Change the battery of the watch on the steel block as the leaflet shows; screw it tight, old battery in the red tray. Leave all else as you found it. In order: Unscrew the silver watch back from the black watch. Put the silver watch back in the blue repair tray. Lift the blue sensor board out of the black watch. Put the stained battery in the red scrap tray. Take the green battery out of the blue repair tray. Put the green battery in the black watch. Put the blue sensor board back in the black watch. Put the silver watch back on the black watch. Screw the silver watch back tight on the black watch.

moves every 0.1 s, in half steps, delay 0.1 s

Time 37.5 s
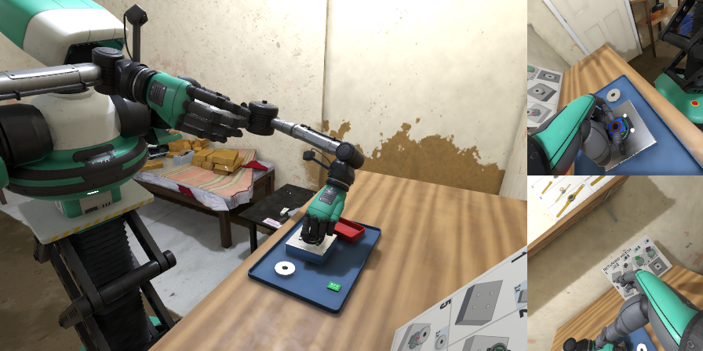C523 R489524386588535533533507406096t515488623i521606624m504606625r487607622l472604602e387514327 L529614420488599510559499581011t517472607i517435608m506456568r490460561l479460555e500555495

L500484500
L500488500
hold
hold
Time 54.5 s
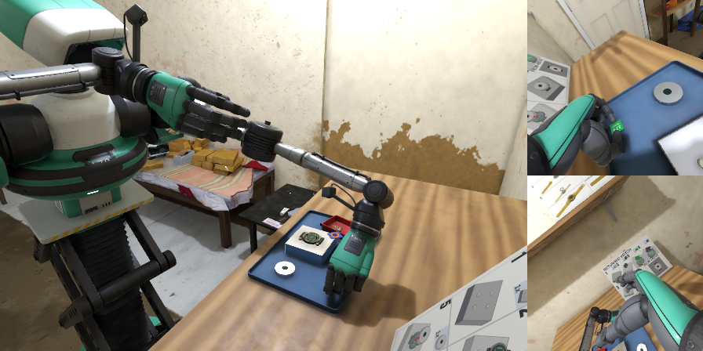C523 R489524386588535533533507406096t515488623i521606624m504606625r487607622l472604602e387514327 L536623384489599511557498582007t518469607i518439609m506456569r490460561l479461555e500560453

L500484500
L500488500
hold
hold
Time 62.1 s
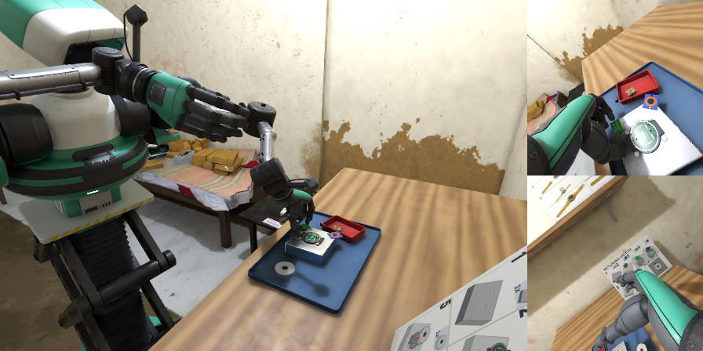C523 R489524386588535533533507406096t515488623i521606624m504606625r487607622l472604602e387514327 L525617433511599493442501419013t517473606i518434607m506457574r490460566l479461560e498557499

Li500505500
Lt500502500i500501500
Lt500499499i500502499m500500498r500500498l500500499
Lt500498499m500500497r500500497l500500497
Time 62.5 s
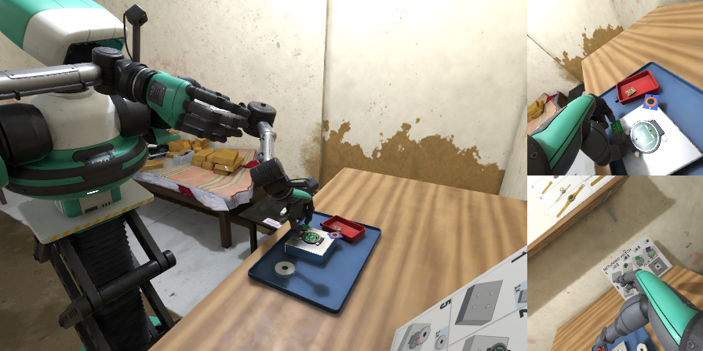C523 R489524386588535533533507406096t515488623i521606624m504606625r487607622l472604602e387514327 L525617433511599493442501419011t517473606i518437608m506457574r490460566l479461559e498557499

L500498500t500497499i500503499m500500497r500500497
L500494500m500500497r500500497l501500497
L500488500m500500497
L500484500i501504498m500500497r500499498l500499498
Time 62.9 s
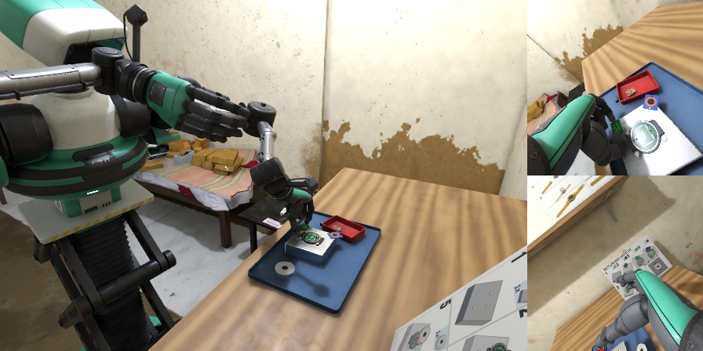C523 R489524386588535533533507406096t515488623i521606624m504606625r487607622l472604602e387514327 L525616433511599493442501419011t517472607i518436608m506457569r490460562l479461556e498557499

L500482500
L500484500
L500490500m500499499r499499499
hold
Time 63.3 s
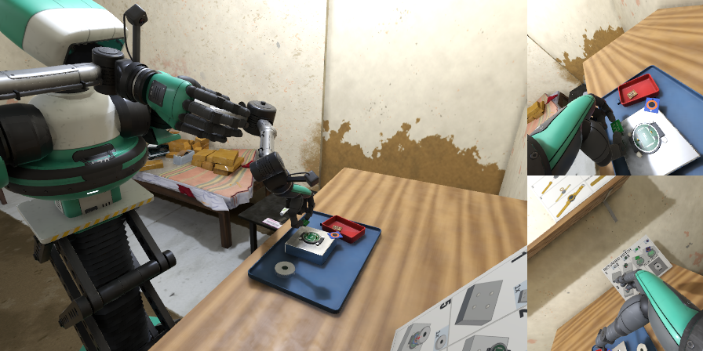C523 R489524386588535533533507406096t515488623i521606624m504606625r487607622l472604602e387514327 L525613433511599493442501419011t517472607i518436608m506456567r490459560l479460555e498556499

hold
L500498500500508500500
L500496498500520500500
L502496496500538500500
L502494492498552500500
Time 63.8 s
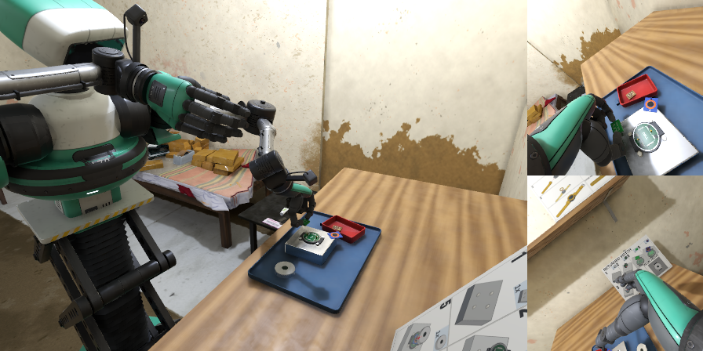C523 R489524386588535533533507406096t515488623i521606624m504606625r487607622l472604602e387514327 L526613433510599492434501424011t517472607i518436608m506456567r490459560l478460554e497554502

L502492492498564500500
L502490492500568500500
L504492490500570500500
L504492490498572500500
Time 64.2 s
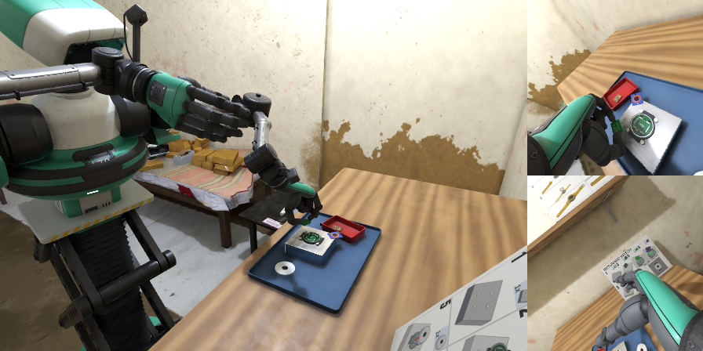C523 R489524386588535533533507406096t515488623i521606624m504606625r487607622l472604602e387514327 L526612431505599489408500460011t517472607i518436608m506456567r490459560l478460554e493549511

L504492490498572500500
L504494490498572500500
L504496490498572500500
L504496490498572500500
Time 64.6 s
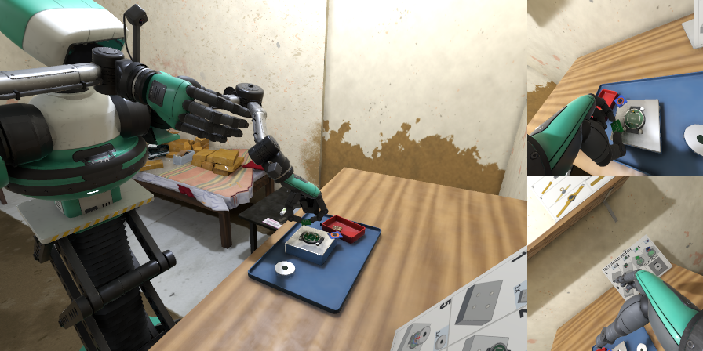C523 R489524386588535533533507406096t515488623i521606624m504606625r487607622l472604602e387514327 L526611429497599488400499510011t517472607i518436608m506456567r490459560l478460554e487542520

L504496488498570502500
L504498488498570502500
L506498488498572502500
L506498488498572500500
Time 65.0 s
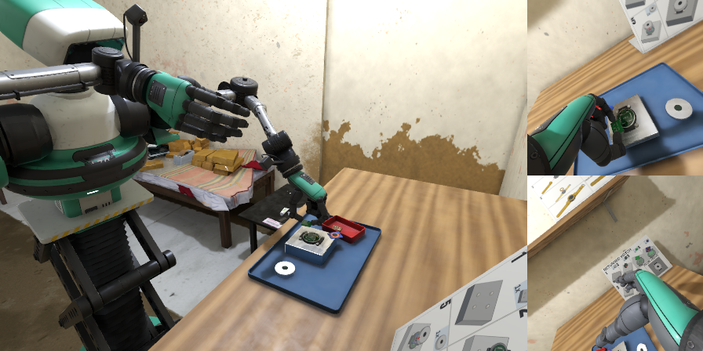C523 R489524386588535533533507406096t515488623i521606624m504606625r487607622l472604602e387514327 L527611427491599491414497551011t517472607i518436608m506456567r490459560l478460554e484540523

L506498488498570500500
L504500488498570500500
L504500486498572500500
L504500486498572500500
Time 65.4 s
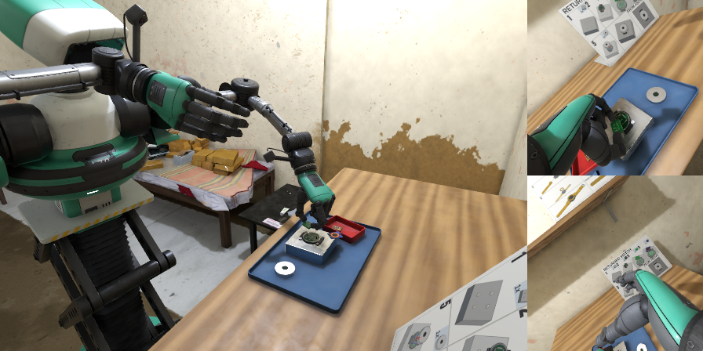C523 R489524386588535533533507406096t515488623i521606624m504606625r487607622l472604602e387514327 L527611425486599496449497586011t517472607i518436608m506456567r490459560l478460554e486541521

L502500486498572500500e531524459
L502500488498572500500e531524455
L502502488498572500500e536528443
L500504488500572502500e534528439
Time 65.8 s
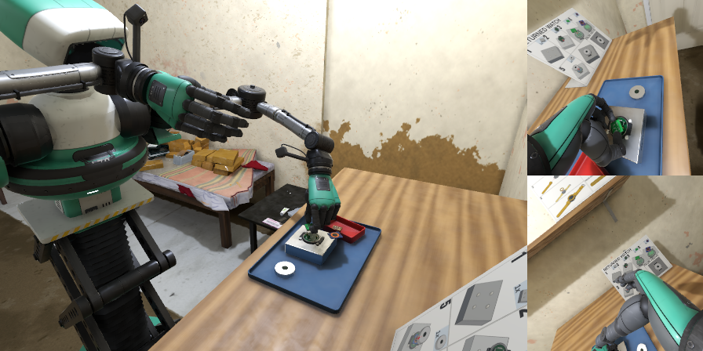C523 R489524386588535533532507406096t515488623i521606624m504606625r487607622l472604602e387514327 L528611422485599502504498600011t518472607i518436608m506456567r490459560l478460554e493548511

L502502486500568500500
L502504488500564500500
L500506492500550500500
L500508496500534500500
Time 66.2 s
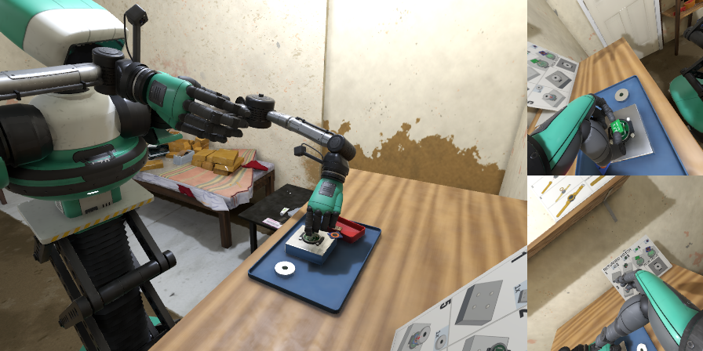C523 R489524386588535533532507406096t515488623i521606624m504606625r487607622l472604602e387514327 L529612420486599508549500587011t518472607i518436608m506456567r490459560l478460554e499553498

L500508498500516498500
L500506500
L500504500502500500500
hold
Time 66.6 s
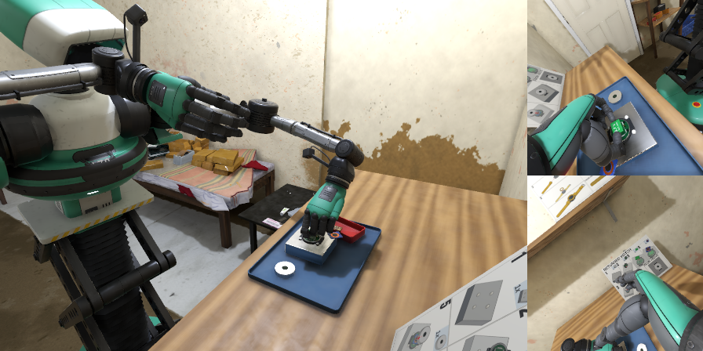C523 R489524386588535533533507406096t515488623i521606624m504606625r487607622l472604602e387514327 L529613420488599509558499581011t518472607i518436608m506456567r490459560l478460554e500554496

hold
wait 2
L500500502
L500504500
L500506500
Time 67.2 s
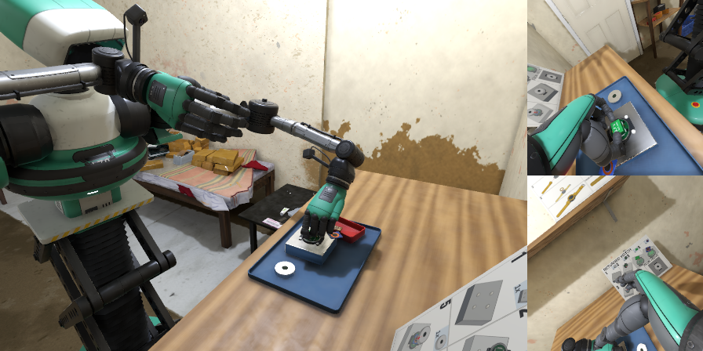C523 R489524386588535533533507406096t515488623i521606624m504606625r487607622l472604602e387514327 L529614420487599510558499581011t518472607i518436608m506456567r490459560l478460554e500554495

L500506500
L500506500
L500506500
L498506500
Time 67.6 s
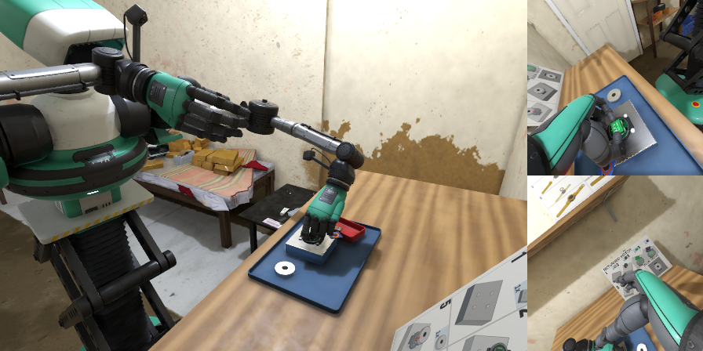C523 R489524386588535533533507406096t515488623i521606624m504606625r487607622l472604602e387514327 L529615420487599510558499582011t518472607i518436608m506456567r490459560l478460554e500554495

L498504500
L500504500
hold
hold
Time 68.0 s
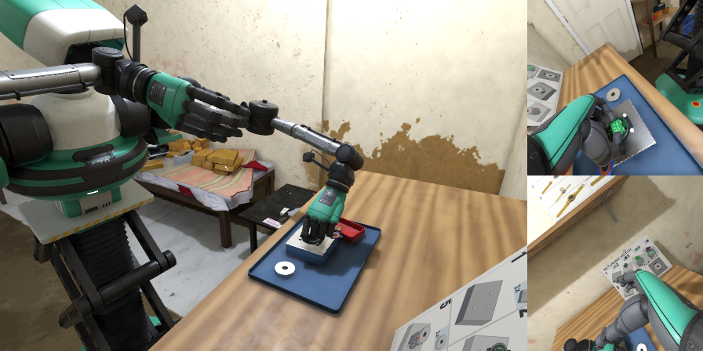C523 R489524386588535533533507406096t515488623i521606624m504606625r487607622l472604602e387514327 L529616420487599510558499582011t518472607i518436608m506456567r490459560l478460554e500554495

hold
Lt500499499i500502499
Lt500500501i500501500
Lt500501500i500499500
Lt500502500i500498500
Lt500503500i500497500
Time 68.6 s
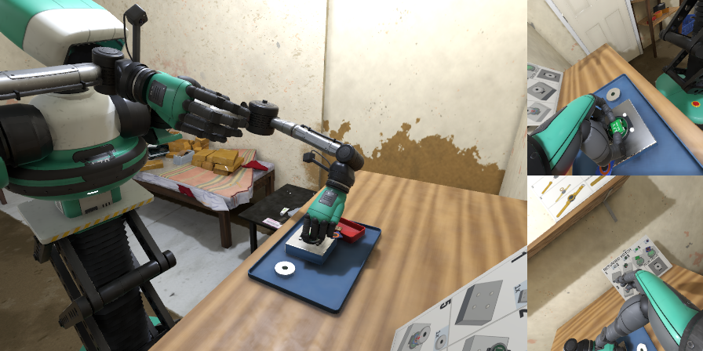C523 R489524386588535533533507406096t515488623i521606624m504606625r487607622l472604602e387514327 L529616420487599510558499581012t518472607i518436608m506456567r490459560l478460554e500554495

Lt499507501i499492500m500501503r500500502l500500502
Lt499505500m500501505r500500503
Lm500500505r500499503l500500503
Lt500500499m500500504r500500502
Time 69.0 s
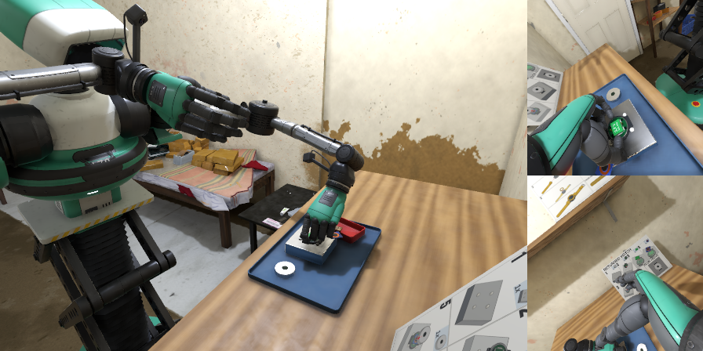C523 R489524386588535533533507406096t515488623i521606624m504606625r487607622l472604602e387514327 L529616420487599510558499582022t517479607i517428608m506457571r490459563l478460557e500555495

Lr500500502
Ll501500501
L498496500m500500501
L502490502498494500500r500501501l500501501
L508484502498488500500l500501501
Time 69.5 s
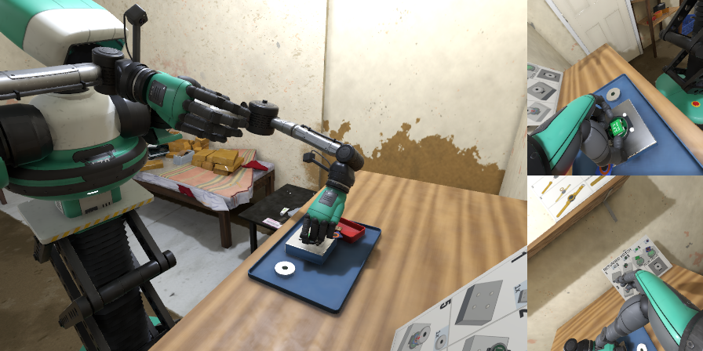C523 R489524386588535533533507406096t515488623i521606624m504606625r487607622l472604602e387514327 L529616420487599510558499582022t517479606i517427608m506457574r490459565l479460558e500554496

L518480504500474500500r500501501
L532480509502456500500
L544486513502438500500
L550498513500430500500
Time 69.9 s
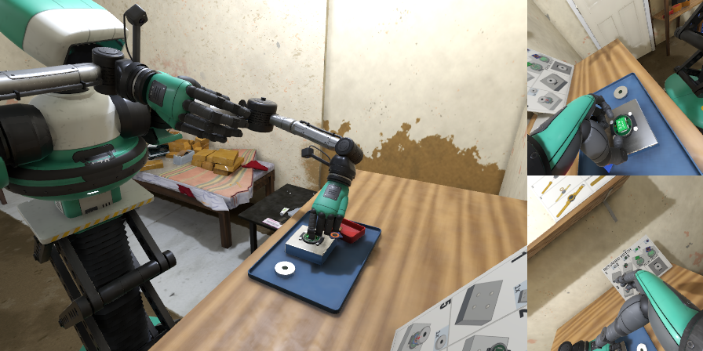C523 R489524386588535533533507406096t515488623i521606624m504606625r487607622l472604602e387514327 L532613420486599508542499591022t517479606i517427608m506457574r490460566l478461559e499553499

L550508513500432498500
L544514511500440498500
L532514507500454498500
L516512504500474500500
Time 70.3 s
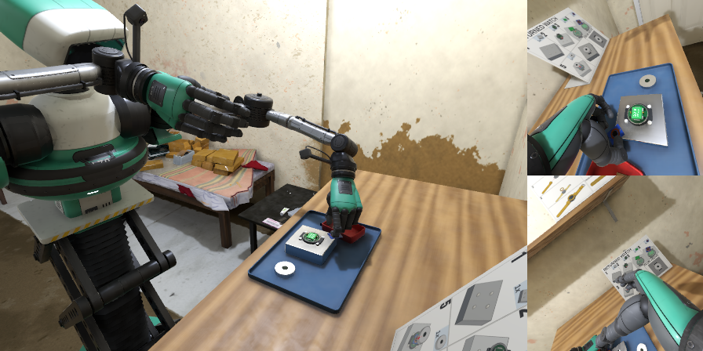C523 R489524386588535533533507406096t515488623i521606624m504606625r487607622l472604602e387514327 L543614423484599501493498600022t517479606i517427608m506457574r490460566l478461559e495551507

L506510502500488498500
hold
L500500500
hold
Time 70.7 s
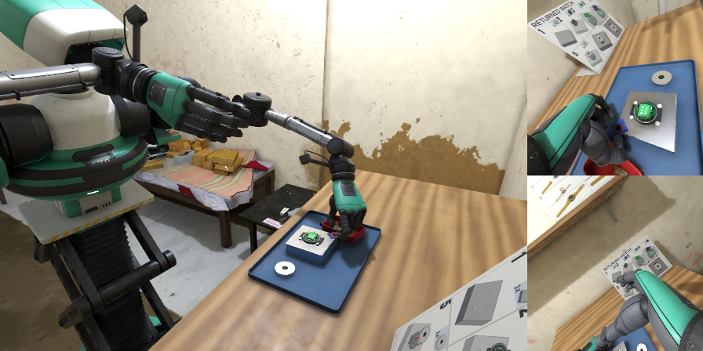C523 R489524386588535533533507406096t515488623i521606624m504606625r487607622l472604602e387514327 L544616423485599500484498599022t517479606i517427608m506457574r490460566l478461559e495550507

hold
L500502500
L500506500
L500512500500498502500
L500514500
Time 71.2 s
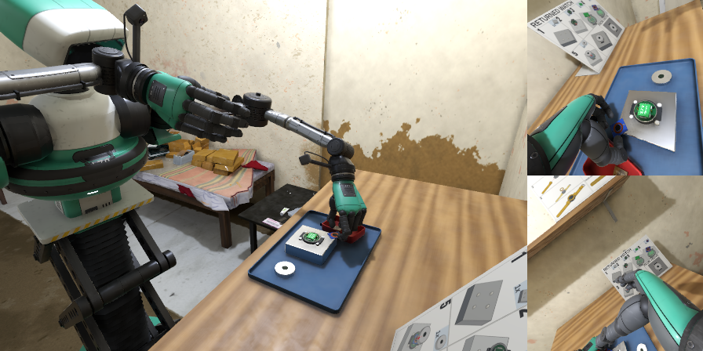C523 R489524386588535533533507406096t515488623i521606624m504606625r487607622l472604602e387514327 L544617423485599500484498599022t517479606i517427608m506457574r490460566l478461559e495551507

L500510500
L498506500e502496498
Le500490502
L500500500
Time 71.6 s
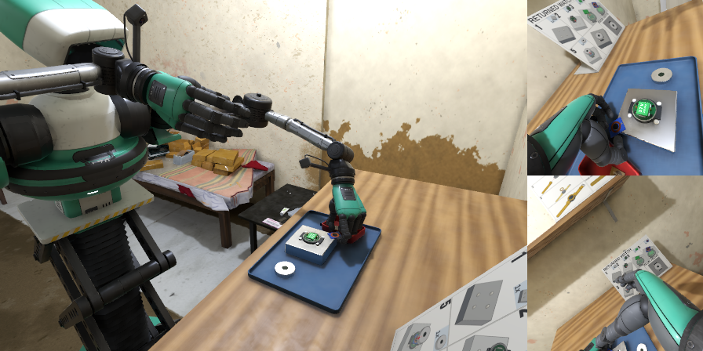C523 R489524386588535533533507406096t515488623i521606624m504606625r487607622l472604602e387514327 L544619423484599500483498599022t517479606i517427608m506457574r490460566l478461559e495550507

hold
Lt500497500i500503500
Lt500495500i500505500
Li500505500
Li501505500
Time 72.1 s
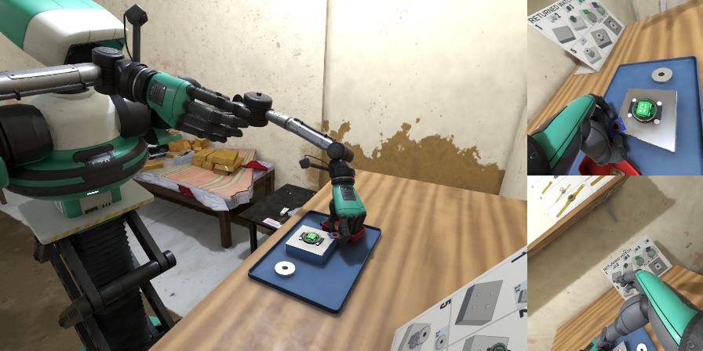C523 R489524386588535533533507406096t515488623i521606624m504606625r487607622l472604602e387514327 L544619423484599500483498599018t517476606i517430608m506457574r490460566l478461559e495550507

Li501505500
Lt501498500i501505500
Lt501497500i501505500
Lt500500499i500502499
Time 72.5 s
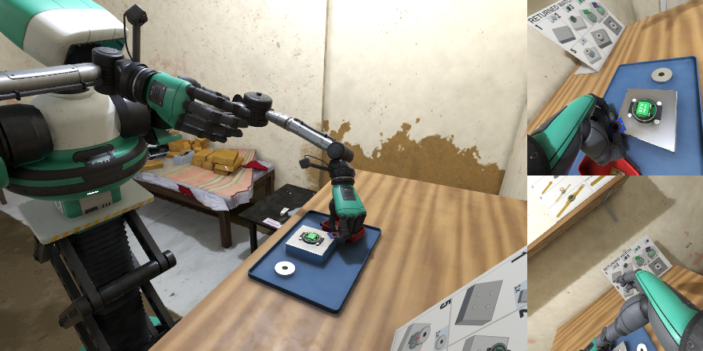C523 R489524386588535533533507406096t515488623i521606624m504606625r487607622l472604602e387514327 L544619423484599500483498599012t517474607i518436608m506457574r490460566l478461559e495550507

Lt500498498i500503498m500500497r500500498l501500498
L500498502i500502498r500500497
L500494502t500496499i500504499m500500497r500500497l501500497
L500488500t500497499m500500497r500500497
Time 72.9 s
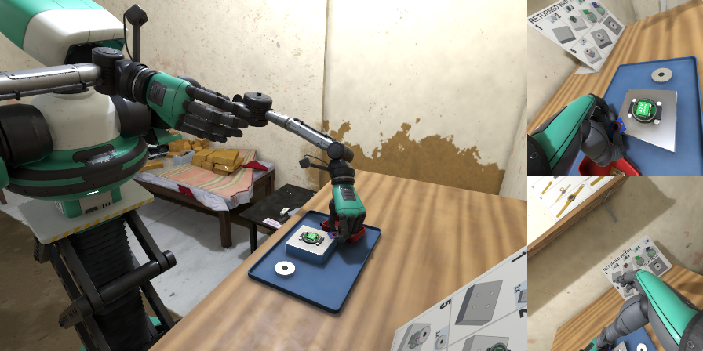C523 R489524386588535533533507406096t515488623i521606624m504606625r487607622l472604602e387514327 L544619423484599500484498599012t518473606i518436608m506457572r490460564l479461558e495550507

L500484498
L500482500i501505498m500500497r500499498l500499498
L500484500t500498500i500503499r500499498
L500488500t500498500m500499498
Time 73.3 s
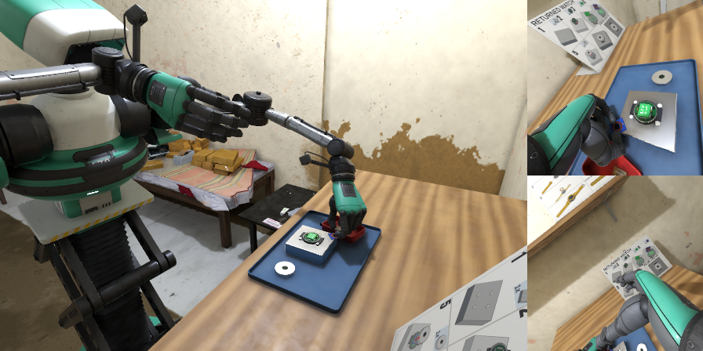C523 R489524386588535533533507406096t515488623i521606624m504606625r487607622l472604602e387514327 L544616423484599500483498599007t518470605i518440607m507457568r490459561l479460555e495549507

Lt500496501i500503501m500500507r500501506l500501505
Lt500496501i500504501
Lt500496501i500504501
Lt500496500i501505500
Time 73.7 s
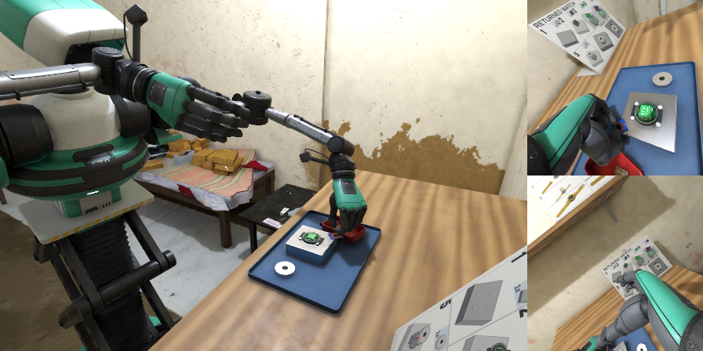C523 R489524386588535533533507406096t515488623i521606624m504606625r487607622l472604602e387514327 L544615423484599500483498599001t518466607i519444608m507457574r490460566l478461559e495549507

Li501504500
Lt500497500
Lt500497500
L500502500t500496500
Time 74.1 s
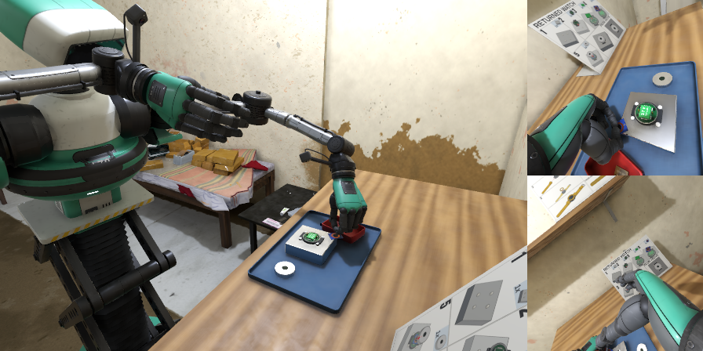C523 R489524386588535533533507406096t515488623i521606624m504606625r487607622l472604602e387514327 L544615423484599500483498599000t518462607i520448608m507457575r490460566l478461560e495549507

L500506500t500495500
L498510500t500499499i500502499
L498512500t500498498i500504498m500500498r500499498l501500498
L498512500m500500497r500500497l501500497
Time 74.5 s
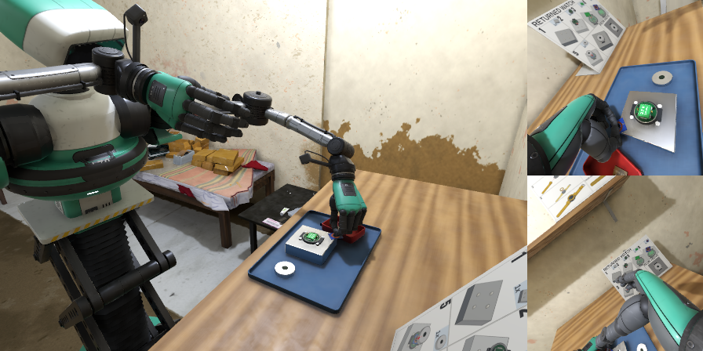C523 R489524386588535533533507406096t515488623i521606624m504606625r487607622l472604602e387514327 L544617423484599500484498599000t517460607i519449608m507457574r490460566l479461559e495550507

L500512500m500500497r500500497
L498510500m500500497r500500497l500499498
Lt500499499i500500499
Lt500506501i499491500m500500501r500500501l500500501
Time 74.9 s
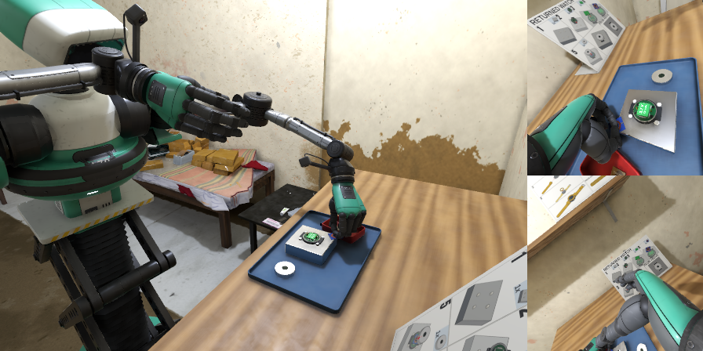C523 R488524386588535533533507406096t515488623i521606624m504606625r487607622l472604602e387514327 L544618423485599499483498599000t517461606i519449608m507456571r490460562l479460556e495550507

L500506500500500500500t500514502i498483501l500501503
Lt499516501i497480501m500501503r500499503
Lt500513501i498483501m499500502r500500502
Lt500508500m499500502r500500502l500500501
